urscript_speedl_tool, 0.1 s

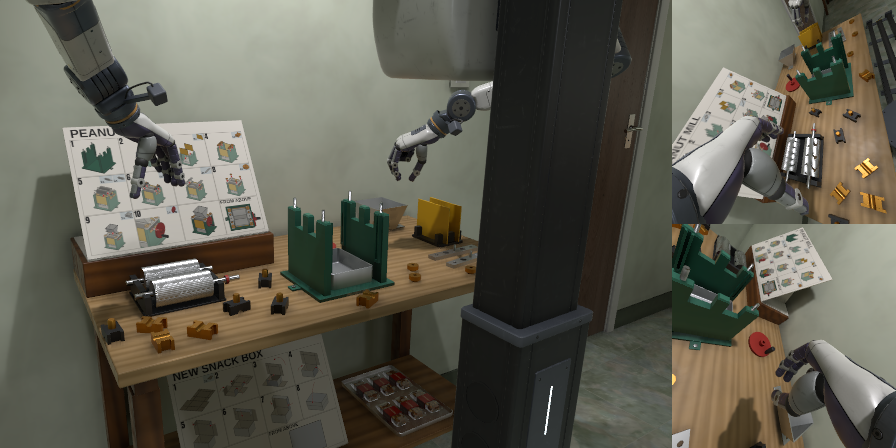R 183 267 1389, -9 97 23, -99 -11 7, 19, tips 15 30 125, 23 64 125, 6 64 125, -10 41 66, -21 39 59. L -321 212 974, -1 100 0, -38 0 -92, 96, tips 15 12 123, 21 -106 124, 4 -106 125, -13 -107 122, -28 -104 102. Base. Camera 1261, 0 28 96, 100 -1 0

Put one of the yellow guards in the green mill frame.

speedl(in_tool([-0.088, -0.083, 0.062, -0.07, -0.08, -0.46]), a=5) # right
rq_move(205) # right
set_thumb([0.000, 0.000, 0.000]) # right
set_index([0.000, 0.000, 0.000]) # right
set_middle([0.000, 0.000, 0.000]) # right
set_ring([0.000, 0.000, 0.000]) # right
set_little([0.000, 0.000, 0.000]) # right
speedl(in_tool([0.000, 0.000, 0.000, 0.00, 0.00, 0.00]), a=5) # left
rq_move(0) # left
set_thumb([0.000, 0.000, 0.000]) # left
set_index([0.000, 0.000, 0.000]) # left
set_middle([0.000, 0.000, 0.000]) # left
set_ring([0.000, 0.000, 0.000]) # left
set_little([0.000, 0.000, 0.000]) # left
set_base([0.000, 0.000, 0.00])
